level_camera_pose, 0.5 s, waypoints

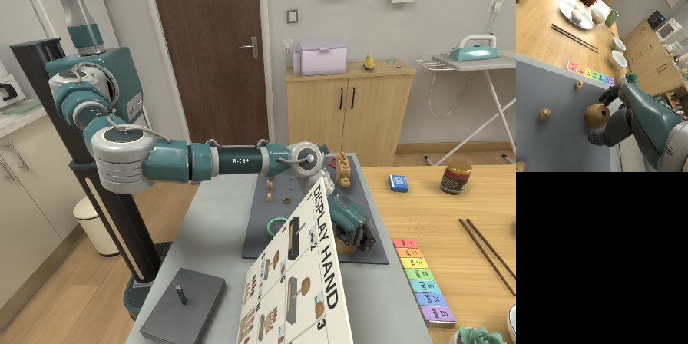R 159 477 417, 0 100 -1, 87 0 -48, 65, tips 15 7 124, 24 87 126, 6 87 125, -10 40 66, -21 40 60. Base. Camera 513, -5 55 83, 100 9 0
R540619354500600499587500452065t500500500i500500500m500500500r500500500l500500500 B500500500

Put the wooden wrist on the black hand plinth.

R540622354500600499587499452060t500504500i500497500m500496500
